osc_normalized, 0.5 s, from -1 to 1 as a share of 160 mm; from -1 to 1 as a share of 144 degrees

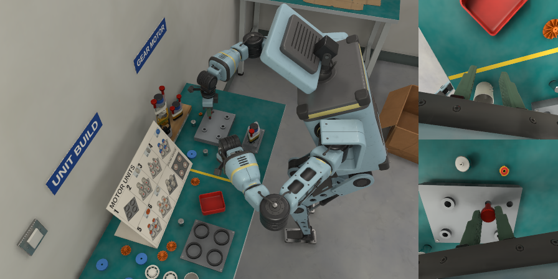R 568 -107 77, -1 0 -100, 5 -100 0, 24. L 433 259 102, 0 0 -100, 75 -66 0, 40. Base. Camera 364 1060 1395, 11 -60 -79, -99 -13 -4

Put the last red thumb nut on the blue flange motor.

[-0.429, 0.096, 0.499, -0.001, 0.000, 0.160, 0.64, 0.000, 0.000, 0.000, 0.000, 0.000, 0.000, 0.27, 0.000, 0.000, 0.000]
